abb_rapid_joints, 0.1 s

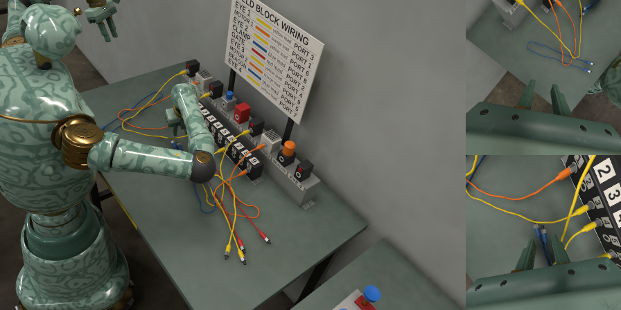R joints 87 42 -79 114 113 -99 28, 461 -117 942, 8 22 -97, 96 -28 1, 32. L joints 110 77 -73 118 150 -115 21, 412 311 1115, 16 -30 -94, -89 -45 -1, 32. Torso joints 287. Base. Camera -125 -1019 1937, 49 51 -71, 79 -60 12
T_ROB_R: MoveAbsJ [86.9,41.5,-78.8,114.4,113.0,-99.4,28.1], vmax, fine, tool0;
T_ROB_R: g_MoveTo 31.7;
T_ROB_L: MoveAbsJ [110.1,77.1,-72.8,118.5,149.8,-114.6,21.2], vmax, fine, tool0;
T_ROB_L: g_MoveTo 31.6;
Set_torso [286.8];
Set_base [0.0,0.0,0.0];

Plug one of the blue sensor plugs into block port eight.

T_ROB_R: MoveAbsJ [82.6,39.2,-79.4,113.9,108.2,-97.2,23.7], vmax, fine, tool0;
T_ROB_L: MoveAbsJ [110.2,77.1,-72.8,118.6,149.8,-114.6,21.2], vmax, fine, tool0;
Set_base [0.2,0.0,0.0];
